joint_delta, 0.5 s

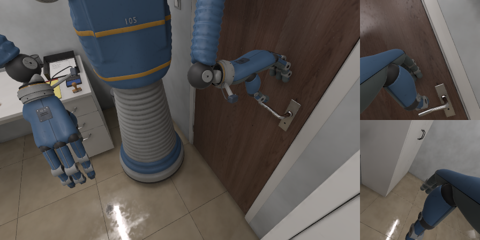R joints 133 41 4 130 6 36 -47, 568 -367 1006, 5 4 -100, 100 4 5, 154, tips 26 -17 196, 37 167 198, 7 168 200, -22 168 194. L joints 113 -9 20 84 97 99 -14, 709 343 1130, 18 66 -73, 9 -75 -66, 72, tips 27 -26 198, 37 -124 199, 7 -124 199, -22 -125 194. Torso joints 438. Camera 1064 -232 1541, -63 32 -70, 47 88 -2

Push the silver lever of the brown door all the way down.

R493502503497496502501500 L551507511523508511474501t500500500i500500500m500499500r500500500 T450
